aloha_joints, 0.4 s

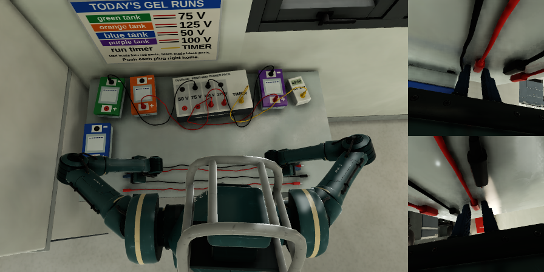R joints 76 48 -133 117 -132 95 -2, 283 -372 18, 0 -70 -71, 100 1 -1, 21. L joints 70 53 -127 117 -138 99 -5, 276 392 16, 0 73 -68, -100 0 0, 21. Torso joints 456. Base. Camera 60 58 1193, 30 -1 -95, -4 -100 0
[1.224, 0.923, -2.222, 2.039, -2.405, 1.729, -0.093, 0.19, 1.334, 0.832, -2.326, 2.043, -2.300, 1.665, -0.041, 0.19, 0.456, 0.000, 0.000, 0.000]

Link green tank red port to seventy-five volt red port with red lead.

[1.207, 0.882, -2.197, 2.046, -2.378, 1.739, -0.060, 0.19, 1.335, 0.832, -2.326, 2.044, -2.299, 1.666, -0.042, 0.19, 0.455, 0.000, 0.000, 0.000]
